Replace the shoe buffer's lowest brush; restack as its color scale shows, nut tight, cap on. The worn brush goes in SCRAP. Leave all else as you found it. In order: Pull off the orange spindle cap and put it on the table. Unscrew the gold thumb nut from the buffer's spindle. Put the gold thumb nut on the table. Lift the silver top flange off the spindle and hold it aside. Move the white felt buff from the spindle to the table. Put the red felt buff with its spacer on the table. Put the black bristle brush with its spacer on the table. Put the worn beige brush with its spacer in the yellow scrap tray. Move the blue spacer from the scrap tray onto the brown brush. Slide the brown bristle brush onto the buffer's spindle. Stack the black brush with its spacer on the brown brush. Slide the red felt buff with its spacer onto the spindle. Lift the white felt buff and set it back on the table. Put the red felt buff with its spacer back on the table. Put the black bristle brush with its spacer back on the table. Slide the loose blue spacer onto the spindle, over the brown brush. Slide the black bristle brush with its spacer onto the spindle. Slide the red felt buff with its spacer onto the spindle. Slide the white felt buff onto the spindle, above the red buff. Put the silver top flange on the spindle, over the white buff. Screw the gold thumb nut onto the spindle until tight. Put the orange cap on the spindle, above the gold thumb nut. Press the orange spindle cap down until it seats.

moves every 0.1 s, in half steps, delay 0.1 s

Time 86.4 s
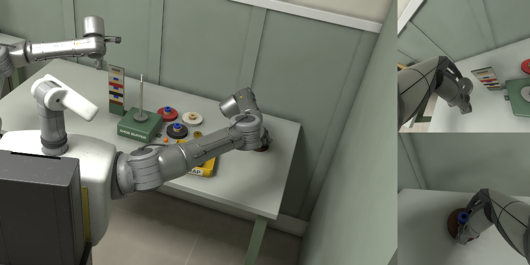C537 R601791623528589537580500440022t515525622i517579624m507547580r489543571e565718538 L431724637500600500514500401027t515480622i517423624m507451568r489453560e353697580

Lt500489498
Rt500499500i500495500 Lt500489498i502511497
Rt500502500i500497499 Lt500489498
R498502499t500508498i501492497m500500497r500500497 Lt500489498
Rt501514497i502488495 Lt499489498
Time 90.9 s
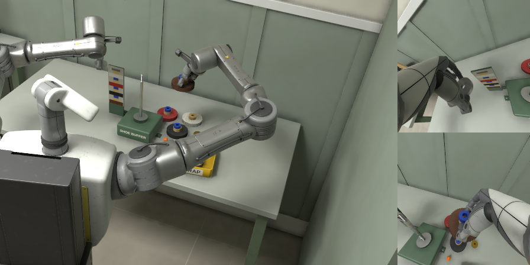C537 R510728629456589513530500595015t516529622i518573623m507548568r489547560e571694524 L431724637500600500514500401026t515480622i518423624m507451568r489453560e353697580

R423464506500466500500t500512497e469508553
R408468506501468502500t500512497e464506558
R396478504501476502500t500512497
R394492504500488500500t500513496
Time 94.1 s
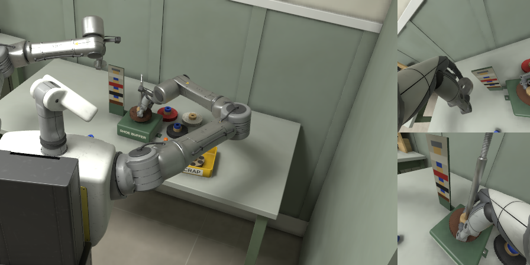C537 R470771631454589499498500600013t516530622i519571623m507548567r489547560e558715547 L430724637500600500514500401026t515480622i518423624m507451568r489453560e353698580

hold
hold
R511506499t501509498i501491497
Rt500503499i500497499
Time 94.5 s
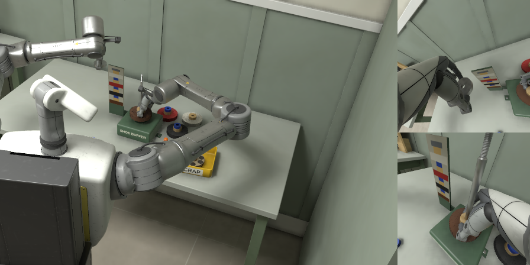C537 R470771631454589499498500600013t516530622i519571623m507548567r489547560e558715547 L430724637500600500514500401026t515480622i518423624m507451568r489453560e353698580

Rt500499500i500501500
hold
Rt500499500
R506500500i500500499
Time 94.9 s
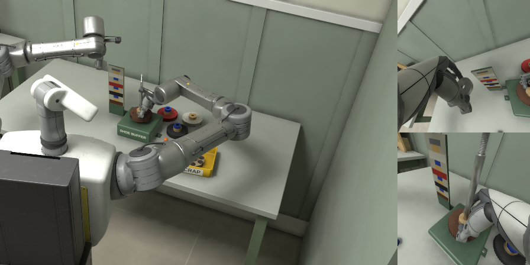C537 R471772631454589499498500600017t516528622i519574624m507548567r489547560e558715547 L431724637500600500514500401026t515480622i518423624m507451568r489453560e354698580

R519492499t500498500i500501499
R540484499t499494500i498505499m500499504r500499503
R563480498500502500500t498490500i497510500m500499506r500499505
R580484497500506500500t499492500i498508500m500500506r500499506
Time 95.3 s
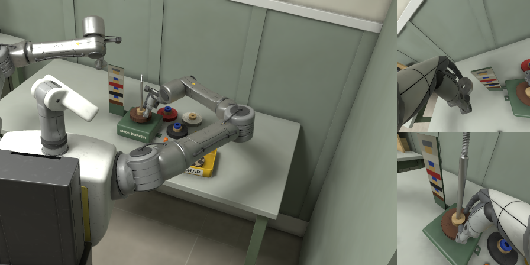C537 R478770631454589499499500600022t515524622i518577623m507548570r489546562e560715545 L431724638500600500514500401026t515480622i518423624m507451568r489453560e354698580

R585502501500516500500t499496501i499504501m500500507r500499506
R581520501502526501500m500500506r500499505
R569534500502530501500t500501500m500499505r500498504
R563536500500532500500e512494483
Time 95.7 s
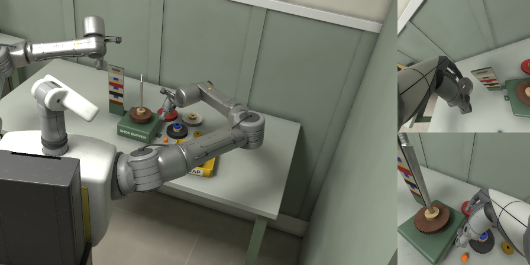C537 R496772632454589506513500599031t514518623i516583624m507547578r489545569e567714536 L431724637500600500514500401026t515480622i518423624m507451568r489453560e353698580

R558538501500532500500r500499502
R554534500500532500500m500500501
R542528498500526500500
R530518498501518498500
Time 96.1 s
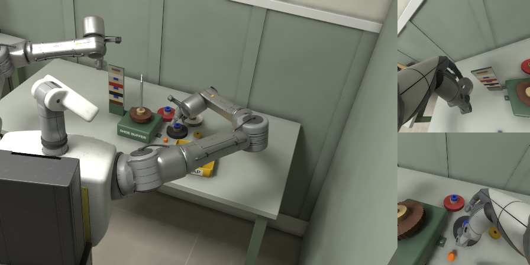C537 R509781632456588517536500593029t515519622i516583624m507547580r489543571e570713531 L431724637500600500514500401026t515480622i518423624m507451568r489453560e353698580

R513508500
hold
R499498498 Lt503489498i500511497
hold
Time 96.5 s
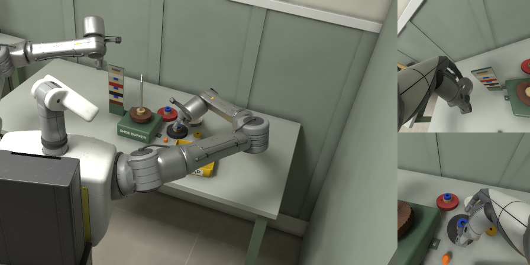C537 R512783633457588519541500591029t515519622i516583624m507547580r489543572e571714531 L431724637500600500514500401026t515480622i518423624m507451568r489453560e353698580

R499500498t500501500i500498500
R497514495t501504500i501495500
R496530493
R495534494i501495500
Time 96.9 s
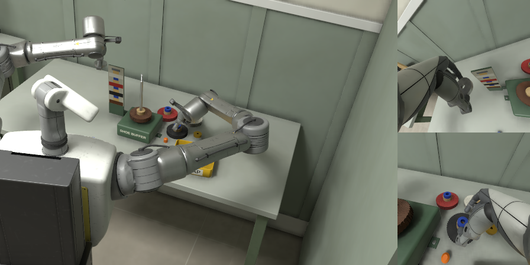C537 R512785632458589519541500591026t515521622i517580624m507547580r489543572e571715531 L431724637500600500514500401026t515479622i517422624m507451568r489453560e353698580

R497528497i500495500
R497516497t500503500i500495500
Rt501504500i501495500
R498498499t501504500i501495500
